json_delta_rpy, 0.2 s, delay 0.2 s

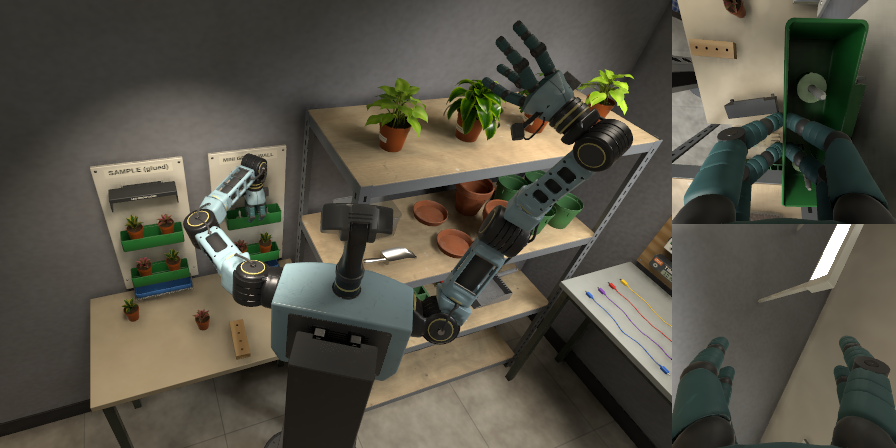R 168 -193 1157, 53 78 33, -65 13 75, 112, tips 19 -66 131, 19 66 131, -19 66 131, -19 -66 131. L 543 373 343, -5 -2 -100, 85 53 -5, 0, tips 18 6 130, 19 -6 131, -19 -6 130, -19 6 130. Base. Camera -650 2 1421, 75 5 -66, 16 -98 11

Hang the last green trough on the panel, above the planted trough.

{"right": {"position": {"x": -1.1, "y": -0.5, "z": 0.0}}, "left": {"position": {"x": -0.7, "y": -0.5, "z": -7.2}, "rotation": {"roll": -0.1, "pitch": 0.1, "yaw": 0.0}}}
